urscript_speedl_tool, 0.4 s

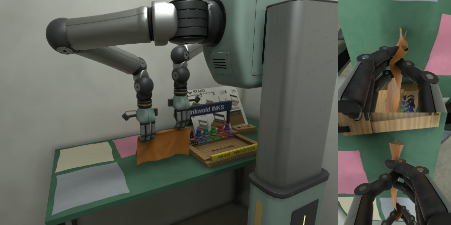R 39 315 927, -3 100 7, 41 8 -91, 0, tips 0 -1 140, 23 -8 142, 0 9 150, -23 1 142. L -111 346 859, -3 100 8, -40 -9 91, 0, tips 0 10 143, 23 1 144, 0 -6 149, -23 6 143. Base. Camera 490, -1 26 97, 100 3 0

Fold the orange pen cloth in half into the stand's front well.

speedl(in_tool([0.041, -0.005, -0.020, 0.07, -0.01, -0.02]), a=5) # right
rq_move(255) # right
set_thumb([0.000, 0.000, 0.000]) # right
set_index([0.000, 0.000, 0.000]) # right
set_middle([0.000, 0.000, 0.000]) # right
set_ring([0.000, 0.000, 0.000]) # right
speedl(in_tool([-0.034, 0.008, -0.033, -0.04, 0.01, -0.02]), a=5) # left
rq_move(255) # left
set_thumb([0.000, 0.000, 0.000]) # left
set_index([0.000, 0.000, 0.000]) # left
set_middle([0.000, 0.000, 0.000]) # left
set_ring([0.000, 0.000, 0.000]) # left
set_base([0.000, 0.000, 0.000])
